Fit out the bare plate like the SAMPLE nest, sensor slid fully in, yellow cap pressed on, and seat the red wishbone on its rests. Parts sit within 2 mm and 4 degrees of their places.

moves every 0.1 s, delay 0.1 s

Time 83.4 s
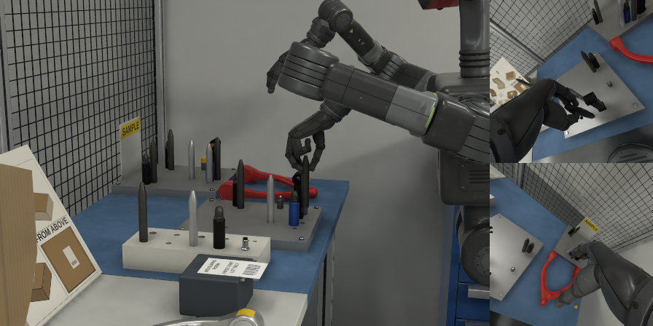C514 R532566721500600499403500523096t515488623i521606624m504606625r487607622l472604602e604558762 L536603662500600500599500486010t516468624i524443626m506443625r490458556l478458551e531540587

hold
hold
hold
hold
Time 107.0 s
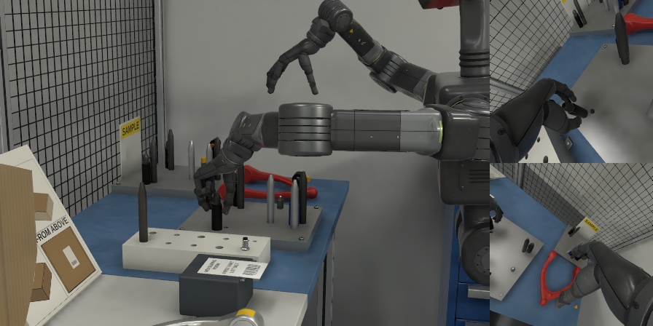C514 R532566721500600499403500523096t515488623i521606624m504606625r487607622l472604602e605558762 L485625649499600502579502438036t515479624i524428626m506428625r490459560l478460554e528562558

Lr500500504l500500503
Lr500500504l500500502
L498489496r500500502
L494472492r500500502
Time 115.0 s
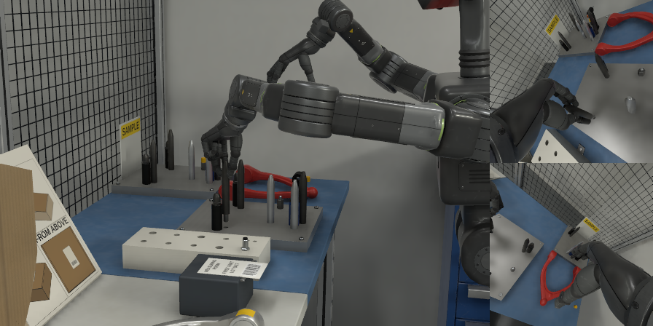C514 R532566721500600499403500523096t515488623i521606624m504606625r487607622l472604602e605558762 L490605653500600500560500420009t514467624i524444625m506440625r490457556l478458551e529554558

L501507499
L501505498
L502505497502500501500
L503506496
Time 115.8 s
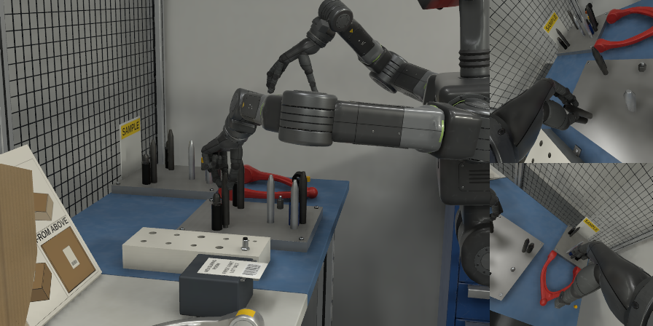C514 R532566721500600500403500523096t515488623i521606624m504606625r487607622l472604602e605558762 L490612652499600502560502420009t514467624i524444625m506440625r490457556l478458551e528557557

L501501499
hold
hold
hold
hold
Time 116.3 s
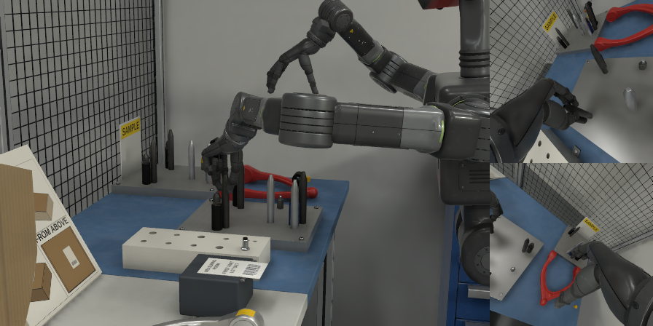C514 R532566721500600499403500523096t515488623i521606624m504606625r487607622l472604602e605558762 L490613652498600502560502420009t514466624i524444625m506440625r490457556l478458551e528558557

Ri501500500r500494501l500499500
Ri502500500m501500500r500467498l502482507
Rm502500500r502438474l505451500
Ri502500500m502500500r502444453l507437475
Rr503469452l505456455
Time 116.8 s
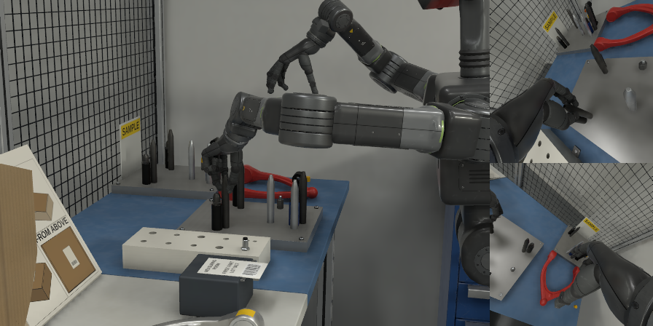C514 R532566721500600499403500523096t515488623i523606624m506606625r489547598l476555602e605558762 L490613652498600502560502420009t514466624i524444625m506440625r490457556l478458551e528558557

Rl503483458
Rl500499479
Rl501500496
R499502490500498500500t500505501i500492501m500495500r500500496l501501498 L501500499t501492498i499505498m500505498
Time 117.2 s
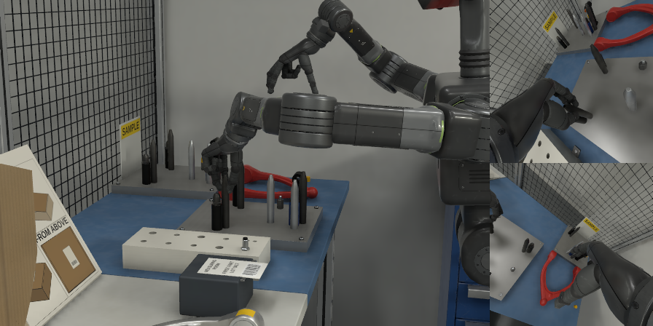C514 R532566721500600499403500523096t515488623i524605624m506606625r490540570l478538561e605558762 L490613652498600502560502420009t514466624i524444625m506440625r490457556l478458551e528558557

R494508472500495500500t500510501i500486501m500489500 Lt500499500i500501500m500501500
R489516453501493500500t500511501i500486501m500488500l500501498 Lt500501500i500499500m500499500
R485520440501491500500t500513500i500489500m500488500 Lt500501500i500498500m500498500
R484522435500490500500t500512500i500489500m500488500 L500500498t500502500i500498500m500498500
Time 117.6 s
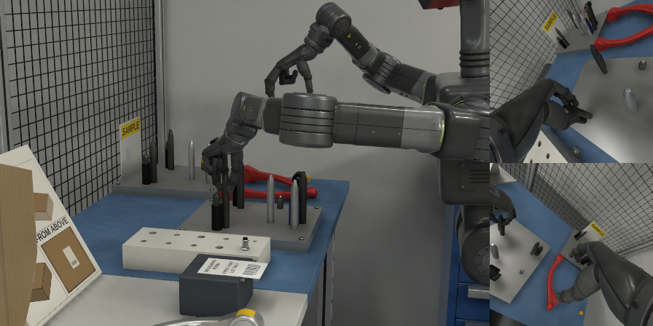C514 R528571707500600500401500515077t515500624i524590626m506594625r490540567l479539560e595559758 L490613652498600502560502420013t514468624i524443625m505439625r490457556l478458551e528558557

R485522434499490500500t500513500i500489500m500488500 Lt500502500i500497500m500497500
R485523434499490500500t500513500i500489500m500488500 L500490498t500508500i501488500m500492500r500501502l500501501e501493500
R485523434500490500500t500512500i500488500m500488500 L499471496t501507500i499488500r500500504l501502505e503485497
R485523434500489501500t500510500i500488500m500488500 L494455489i499491500m501495500r500501504l500501503e505481492
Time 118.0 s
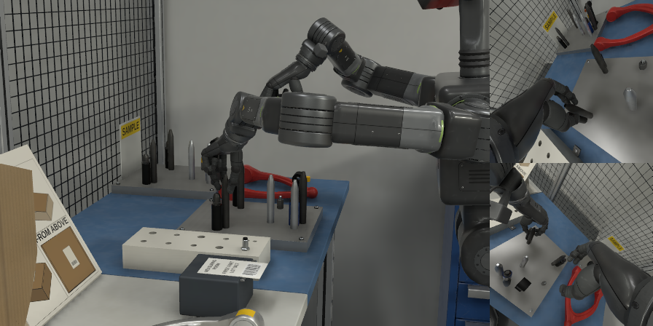C514 R522581682501600500400501501046t515516624i524575626m506578625r490540567l479539560e579560748 L489610652498600502560502420027t514475624i525433626m506432625r490458558l478459553e529555556

R485523433500489501500t500509500i500494500m500489500 L487449478r500502506l501502505e507482486
R485523433500489501500t500508500i500496500m500495500 L478453467500500499500r500502505l500501504e508486482
R484522434500490500500t500503500m500496500 L471459458r500501504e508490481
R485523435499490500500m500499500 L468467454499500499500r500500502
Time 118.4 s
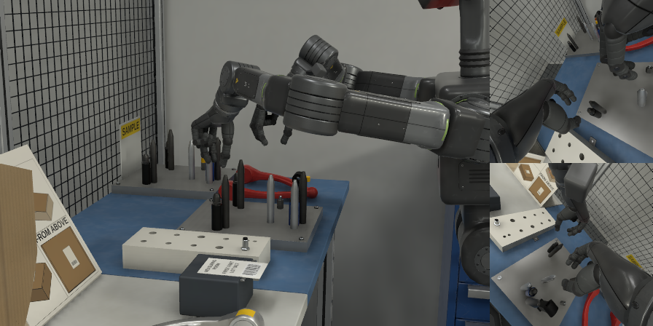C514 R516590656501600501401501487028t515525624i524568626m506569625r490540567l479539560e564564731 L482592641499600502560502420032t515476624i524430626m506430625r490460564l478461558e532549550

R484523435499490500500t500503499i500497499m500496499r500501499l500500499 L467469451m500499500r500500502l501500501
R485523436499490501500t500502500i500500499m500499500l501500500 L468470452l501500501
R485523436500490501500t500501500 L468470452
R485523436500489501500i500501500m500501500 L470472456499500499500
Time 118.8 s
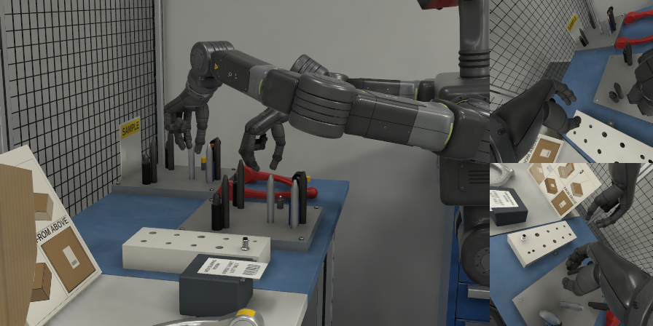C514 R510599630501600500404501473025t515527624i524567625m506566625r490540566l479539559e554567712 L469581621499600501560501420032t515477624i524430626m506429625r490460566l479461559e534549545

R485522436499489501500 L474477463e501492504
R485523436499489501500e490497447 L482483474e500493505
R485525437499490501500e493487444 L491490487
R486528447499492501500e497493451
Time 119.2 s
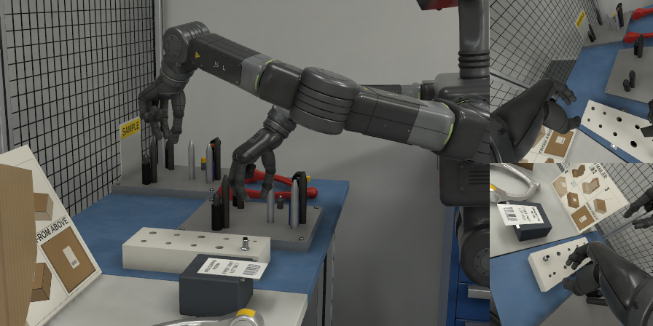C514 R504609605501600501408501460026t515526624i524567625m506567625r490540566l479539559e550566691 L461574610501600501560500420032t515477624i524430626m506429625r490460566l479461559e534547546

R491537463499494501500e500514465
R495539483e501528481
R498534495
R500523501
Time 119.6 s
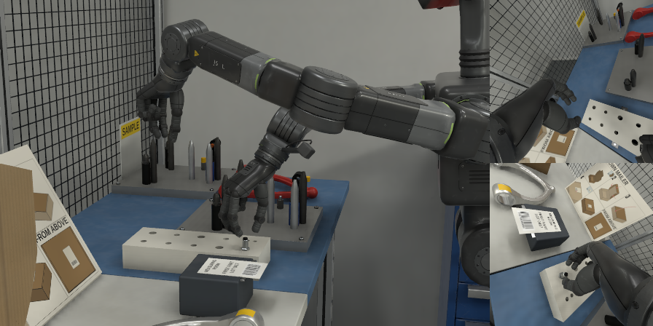C514 R501623595501600500411501455026t515526624i524567625m506567625r490540566l479539559e550573681 L461574610500600500560500420032t515477624i524430626m506429625r490460566l479461559e534547546

R501510501
hold
hold
hold
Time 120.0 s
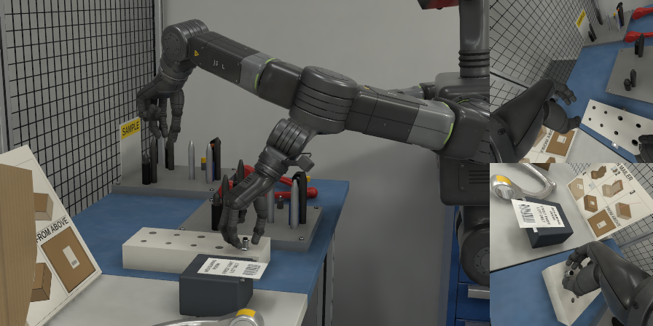C514 R501626595500600500411500455026t515526624i524567625m506567625r490540566l479539559e550575681 L461574610500600500560500420032t515477624i524430626m506429625r490460566l479461559e534547546

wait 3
R501498502 L502498502
R501498503 L502498503
hold
hold
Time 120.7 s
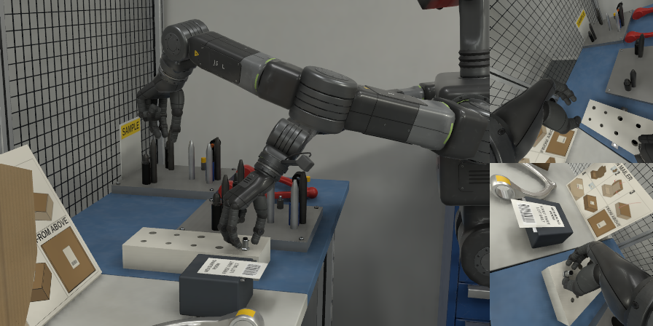C514 R501626595500600500411500455026t515526624i524567625m506567625r490540566l479539559e550575682 L461574610500600500560500420032t515477624i524430626m506429625r490460566l479461559e534547546

hold
hold
R502500501
R502501502
hold
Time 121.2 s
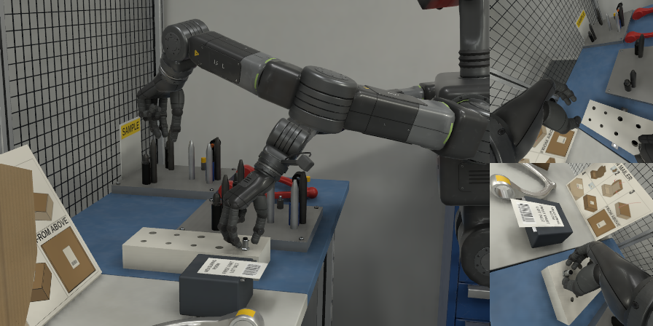C514 R501626595500600500411500455026t515526624i524567625m506567625r490540566l479539559e550575682 L461574610500600500560500420032t515477624i524430626m506429625r490460566l479461559e534547546

R501500502
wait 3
Rt500505500i500496500m500496500
hold
Rm500496500
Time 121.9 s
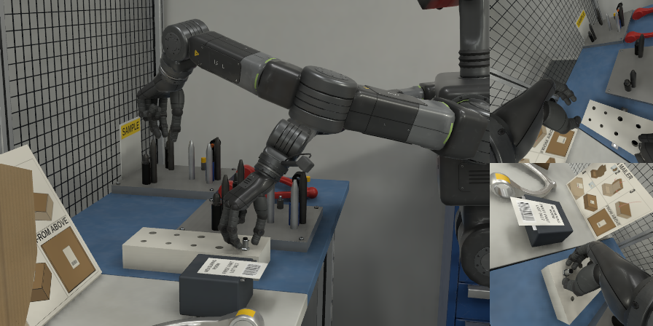C514 R501627596500600500411500455022t515528624i524565625m506565625r490540566l479539559e550575682 L461574610500600500560500420032t515477624i524430626m506429625r490460566l479461559e534547546

Rt500504500i500496500m500496500
Rt500504500m500496500
Rt500504500i500496500m500496500
Rt500504500i500496500m500496500
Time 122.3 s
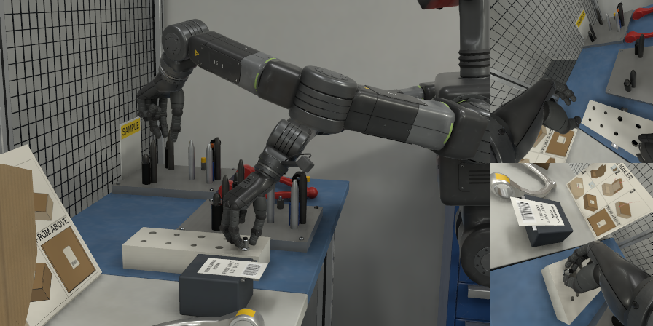C514 R501627596500600500411500455012t515533624i524561625m506560625r490540566l479539559e550575682 L461574610500600500560500420032t515477624i524430626m506429625r490460566l479461559e534547546

Rt500504500i500496500m500496500
Rt500504500i500496500m500496500
Rt500499500i500495500m500495500
Rt500502499i499499499m500499499
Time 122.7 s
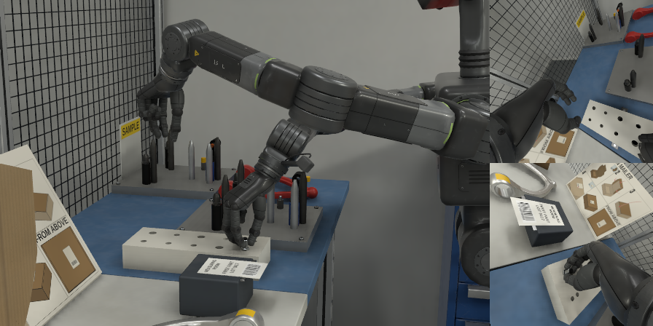C514 R501627596500600500411500455005t515536625i524557625m506556625r490540566l479539559e550575682 L461574610500600500560500420032t515477624i524430626m506429625r490460566l479461559e534547546

Rt500507498i499498499m500499499r500500499l500500499
Rt501513496i499498499m500498498r500500497l500500497
Rt501513496i499496499m500496498
R501492501i499494498m500495498r500500497l501500497
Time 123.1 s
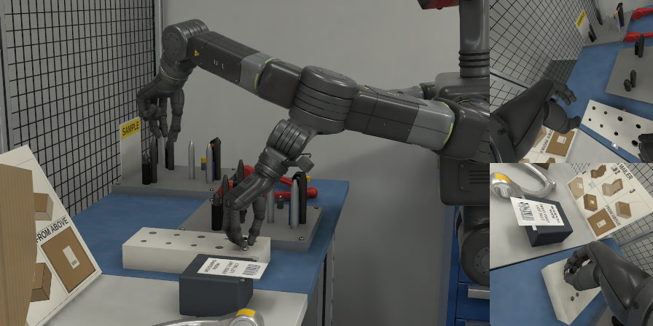C514 R501627596500600500411500455004t515538624i524557625m506556625r490540564l479539558e550575682 L461574610500600500560500420032t515477624i524430626m506429625r490460566l479461559e534547546

R501480501t501510497r500500497l501501498
R501464501l501501498
R502451503499501499500r500500497l500500498
R505446513496505495500e500466513
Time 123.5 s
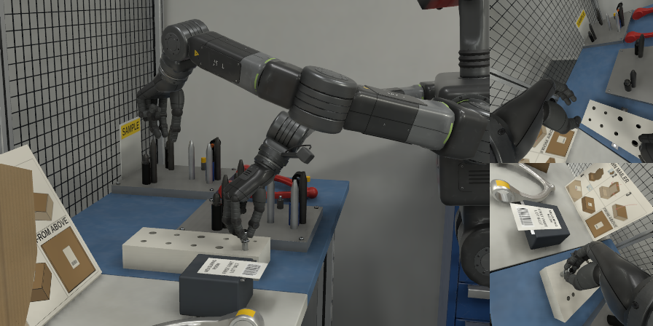C514 R501618596500600500411500455003t515538624i524557625m506556625r490540561l479540555e550569683 L461574610500600500560500420032t515477624i524430626m506429625r490460566l479461559e534547546

R511452531490512489500r500501497l500500498e501478533
R515464547485519484500e504495550
R518479557481523481500
R519490559481524480500r500501498l500501498
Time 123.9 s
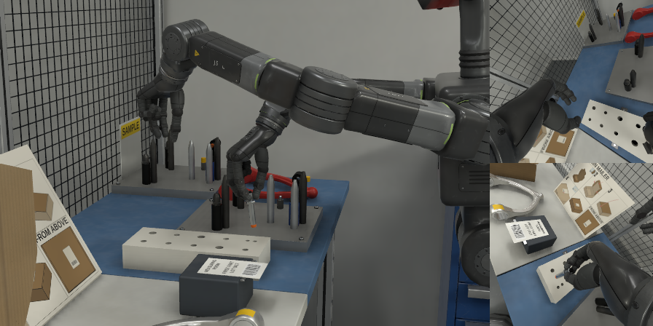C514 R505601607514598484405509471003t515539624i524557625m506556625r490541558l479540553e551564700 L461574610500600501560500420032t515477624i524430626m506429625r490460566l479461559e534546546

R520497559481524479500
R520497557481524478500
R521498558480525478500r500501499
R522499558480525479500
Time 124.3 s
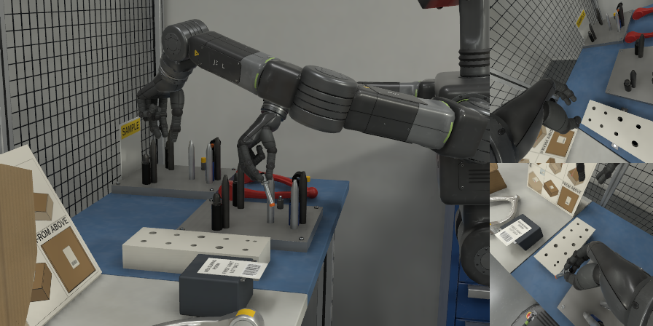C514 R513599628529584454405531497003t516539624i524557625m506556625r490542557l478541551e559572723 L461574610500600500560500420032t515477624i524430626m506429625r490460566l479461559e534546546

R522500558481524479500
R522500558481523479500
R522499558481524479500
R523499557480524479500
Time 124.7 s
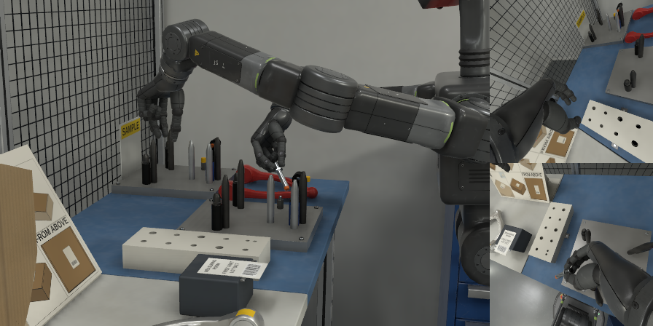C514 R521598649529560425419557515003t516539624i524557625m506556625r490542556l478541551e576580744 L461574611500600500560500420032t515477624i524430626m506429625r490460566l479461559e534546546

R524499556480524479500
R524500556480524479500
R524500555481524479500
R524500555481524479500
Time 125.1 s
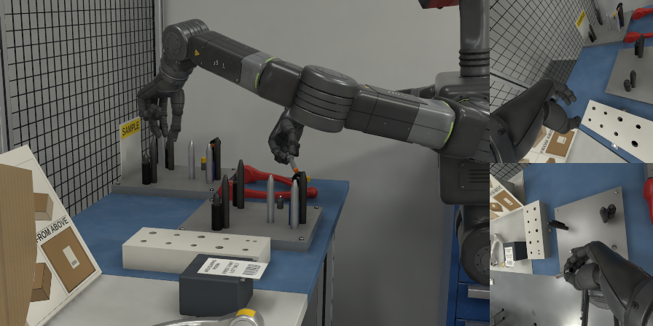C514 R529597670513532406444581519003t516539624i524557625m506556625r490542556l478541551e600584759 L461574611500600500560500420032t515477624i524430626m506429625r490460566l479461559e534546546

R525501553481523480500
R524509551481522480500
R522523547483521482500
R516537535487516486500
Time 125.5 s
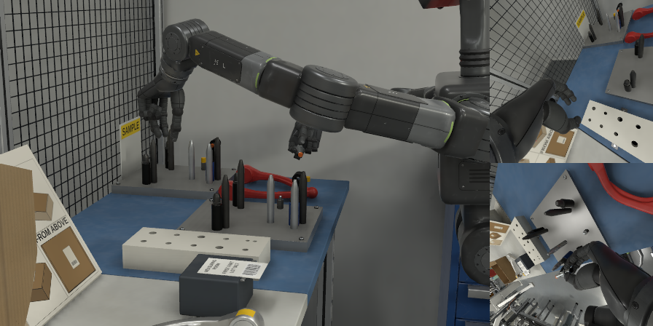C514 R537598690488507401474596510003t516539624i524557625m506556625r490542556l478541551e625580766 L461574611500600500560500420032t515477624i524430626m506429625r490460566l479461559e534546546

R509546518493508493500
R503540504
R501522499
R501506499501500500500
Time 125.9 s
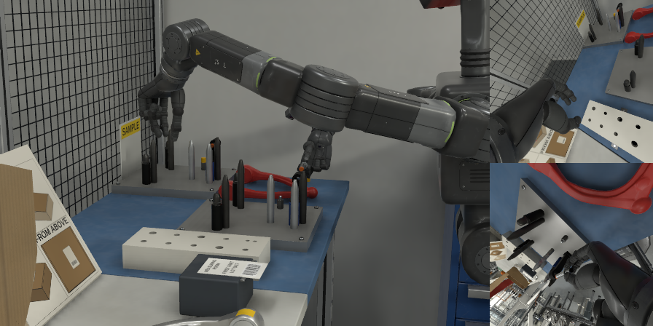C514 R539613698478499403483599503003t516539624i524557625m506556625r490542556l478541551e630582766 L461574611500600500560500420032t515477624i524430626m506429625r490460566l479461559e534547546

R501499499
hold
hold
hold
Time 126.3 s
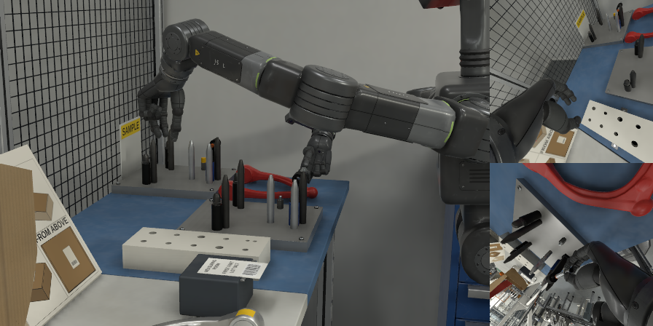C514 R539614698477500403483599504003t516539624i524557625m506556625r490542556l478541551e630582766 L461574611500600500560500420032t515477624i524430626m506429625r490460566l479461559e534546546

hold
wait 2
R500498492499501500500
R499497487
R499497486499501501500
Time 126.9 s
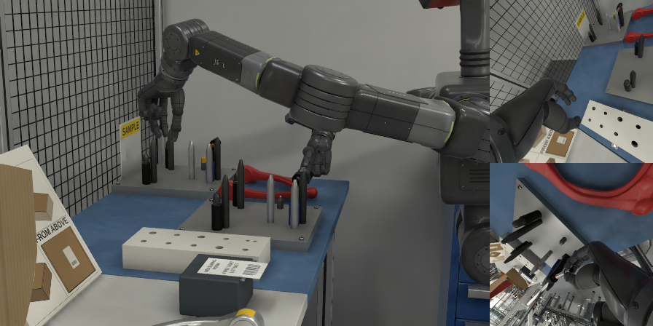C514 R539613696477499403484599503003t516539624i524557625m506556625r490542556l478541551e630582766 L461574611500600500560500420032t515477624i524430626m506429625r490460566l479461559e534546546

R499498491
R499499494
R500499494e496499500
R500498493e495499500
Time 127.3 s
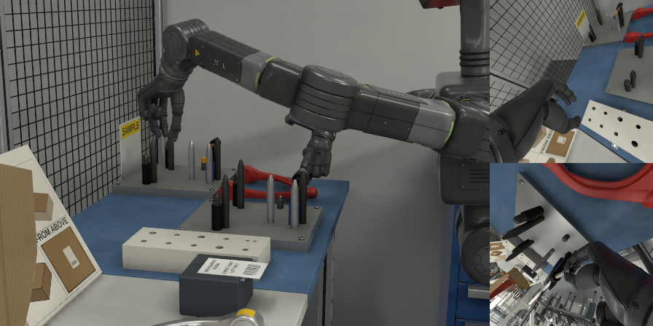C514 R538613693476499403483598503003t516539624i524557625m506556625r490542556l478541551e629583766 L461574611500600500560500420032t515477624i524430626m506429625r490460566l479461559e534547546

R499498492e495500500
hold
hold
R501499499
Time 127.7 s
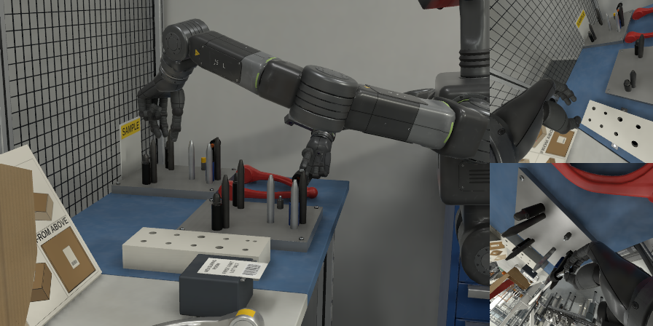C514 R538613691476499403483598503003t516539624i524557625m506556625r490542556l478541551e627583766 L461574611500600500560500420032t515477624i524430626m506429625r490460566l479461559e534547546

hold
hold
hold
Rt500509497i498494497m500494497r499501499l500501500
R501499497
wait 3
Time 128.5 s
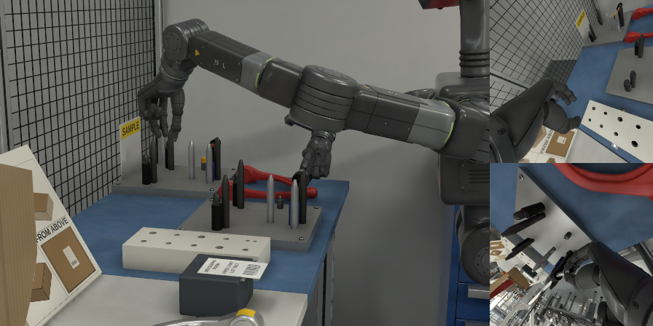C514 R538613690476499403483598503003t516538624i524557625m506555625r489543556l478542551e627583766 L461574611500600500560500420032t515477624i524430626m506429625r490460566l479461559e534547546

R503499510
R505499519
R505499517
R503499507
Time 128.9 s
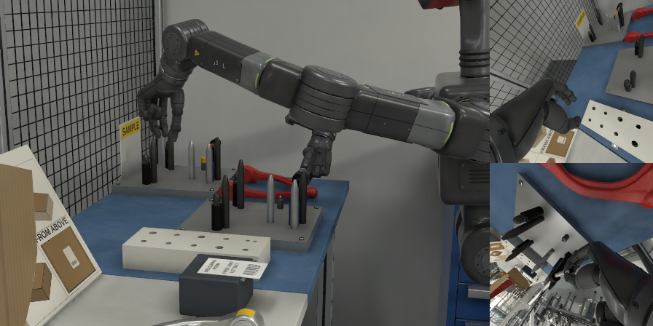C514 R539613695476499403483598503003t516538624i524557625m506555625r489543556l478542551e630581766 L461574611500600500560500420032t515477624i524430626m506429625r490460566l479461559e534547546

hold
hold
hold
hold
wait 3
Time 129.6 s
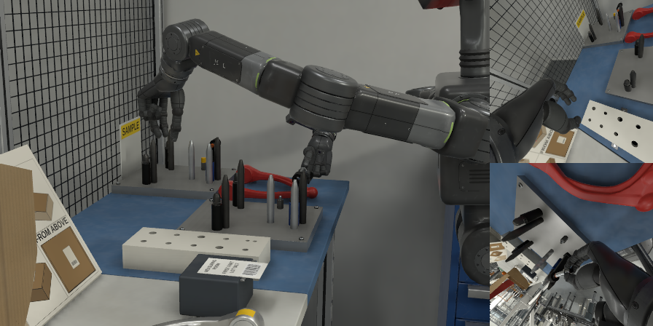C514 R539613696476499403483598503003t516538624i524557625m506555625r489543556l478542551e630581766 L461574611500600500560500420032t515477624i524430626m506429625r490460566l479461559e534547546

hold
R499498497499498500500
R498498495498496500500
R498499494498496500500
R499499494
R500499494
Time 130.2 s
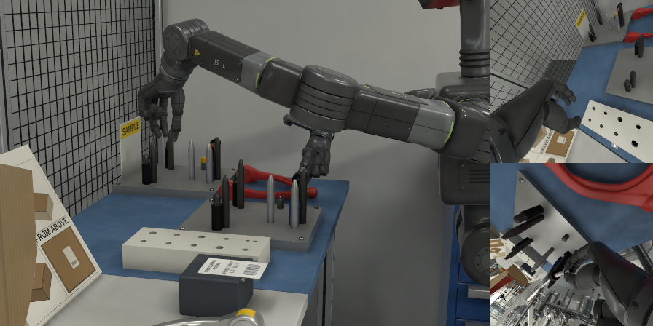C514 R539613694480497402483599500003t516538624i524557625m506555625r489543556l478542551e628583766 L461574611500600500560500420032t515477624i524430626m506429625r490460566l479461559e534547546

R500499493
R499499492
R499499492
Rt499509497i499495499
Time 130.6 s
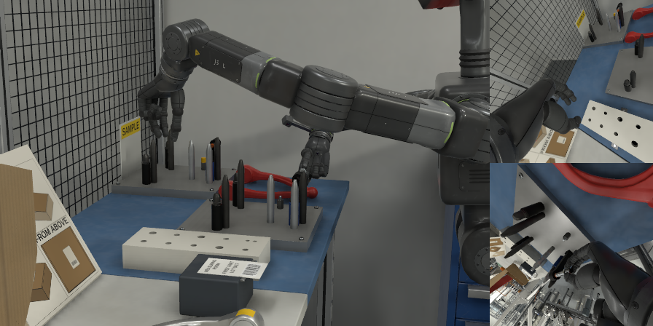C514 R538613692480497402483599500003t516538624i524557625m506555625r489543556l478542551e626584765 L461574611500600500560500420032t515477624i524430626m506429625r490460566l479461559e534547546

R500498497
hold
hold
Rt499506498i499496499m499496498
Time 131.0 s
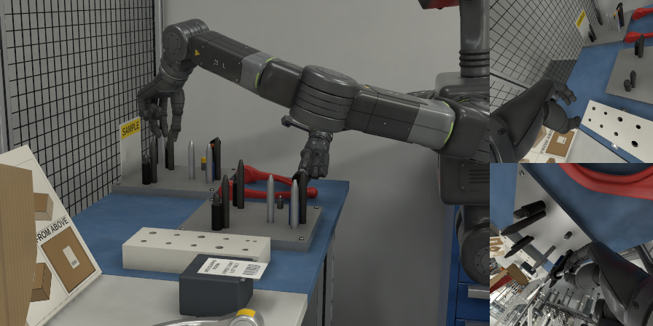C514 R538613691480497402483599500003t516538624i524557625m506555625r489543556l478542551e626584765 L461574611500600500560500420032t515477624i524430626m506429625r490460566l479461559e534547546

R500499495
R498499488
R497499482r500500501
R496499479
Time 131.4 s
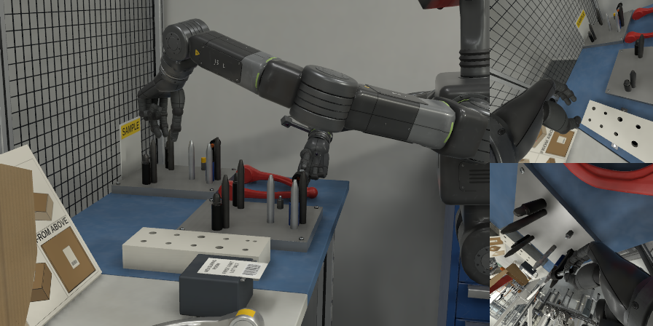C514 R537613687480497402483599500003t515538624i524556625m505555625r489543556l478542551e624586765 L461574611500600500560500420032t515477624i524430626m506429625r490460566l479461559e534547546

R497499481
R497499484
R498498489t500507498r500500499
R499499492t500508498
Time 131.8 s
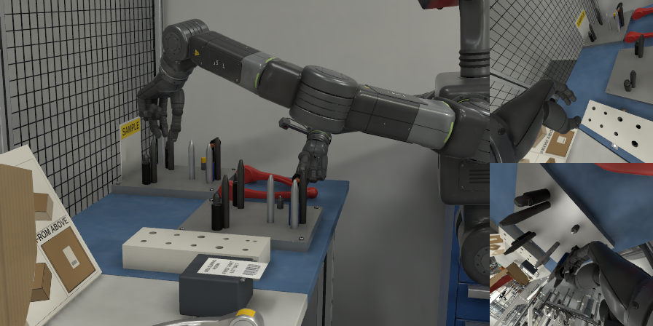C514 R535613681480497402483599500003t515538624i524556625m505555625r490543556l478542551e620588764 L461574611500600500560500420032t515477624i524430626m506429625r490460566l479461559e534547546

Ri499496498
R501499497i499495498
Rt500508497m500495498
hold
Rt500509497
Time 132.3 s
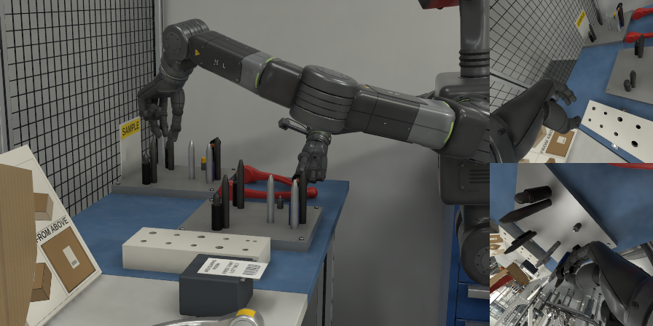C514 R535613680480497402483599500003t515538624i524556625m505555625r490543556l478542551e619588764 L461574611500600500560500420032t515477624i524430626m506429625r490460566l479461559e534547546

Rt500507498i499496499m500497499
Rt500502500i500499500m500499500
Rt500499500i500501500m500501500
Rt500499500i500501500m500501500
Rt500498500i500502500m500502500
Rt500498500i500503500m500503500
Rt500494500i500506500m500507500r500499501l500499501
Rt500489500i499512500m500514500r500499502l501498504
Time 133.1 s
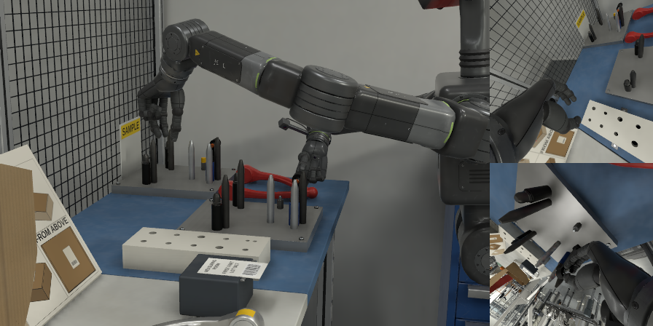C514 R535613680480497402483599500010t515534625i524560625m505559625r490543556l478542551e619588764 L461574611500600500560500420032t515477624i524430626m506429625r490460566l479461559e534547546

Ri500509500m501514500r500498506l500499503
Ri500505500m501507500r500499504l501498506
Rm501500501l500500503
Rr500498503l500500503
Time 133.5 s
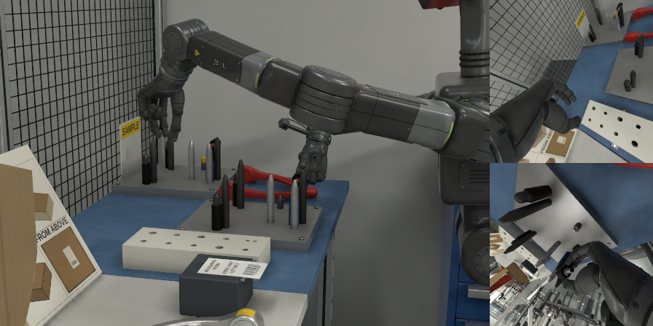C514 R535613680480497402483599500030t515525625i524569625m506570625r490541561l478540557e619588764 L461574611500600500560500420032t515477624i524430626m506429625r490460566l479461559e534547546

R501499503r500498503l500500502
R505499519502499501500r500499503
R508500538506497503500 L502499502
R509502555514492507500r500501502l501500501 L508501517500504500500
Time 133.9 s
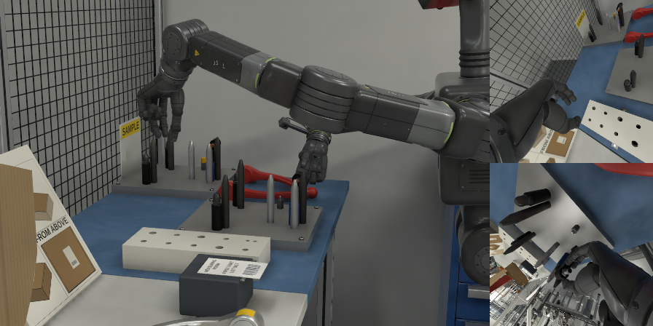C514 R537613687482499402481598503030t515525625i524569625m507569626r490539564l478540558e623586765 L461574611500600500560500420032t515477624i524430626m506429625r490460566l479461559e534547546

R509504562523486510500 L515503535500508500500
R507504566529483512500 L520505551500512500500
R507505566531482512500l500499501 L521506558500514500500e491499531
R507505565532481513500 L523507561500515500500
